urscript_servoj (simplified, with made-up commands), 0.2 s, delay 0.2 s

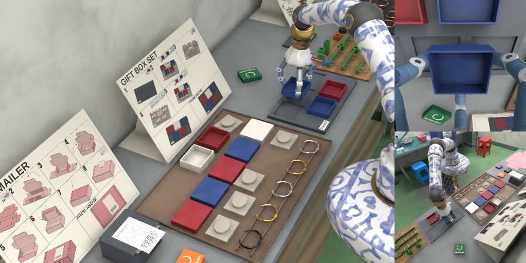R joints 49 63 11 58 -7 60 -101, 514 -411 73, 5 5 -100, 50 86 7, 82, tips 0 -54 146, 49 28 147, -31 18 147. Torso joints 531. Base. Camera -47 1079 1172, 42 -65 -63, -86 -50 -6
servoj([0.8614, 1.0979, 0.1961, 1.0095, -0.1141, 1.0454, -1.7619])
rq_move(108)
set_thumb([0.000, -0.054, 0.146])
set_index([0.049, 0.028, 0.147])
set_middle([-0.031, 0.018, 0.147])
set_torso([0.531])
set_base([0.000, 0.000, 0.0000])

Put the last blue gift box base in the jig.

servoj([0.8616, 1.0983, 0.1961, 1.0086, -0.1140, 1.0462, -1.7622])
rq_move(135)
set_thumb([0.000, -0.048, 0.146])
set_index([0.044, 0.023, 0.147])
set_middle([-0.026, 0.014, 0.146])
set_base([0.000, -0.063, 0.0009])
